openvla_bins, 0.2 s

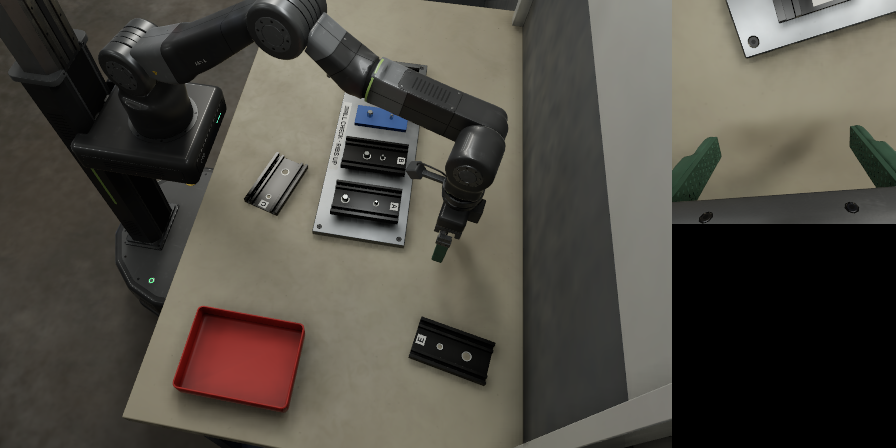R 213 12 986, -1 50 87, 37 -81 47, 110. Base. Camera 929, 0 -50 -87

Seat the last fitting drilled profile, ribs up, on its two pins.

128 126 128 127 128 128 255 129 116 128
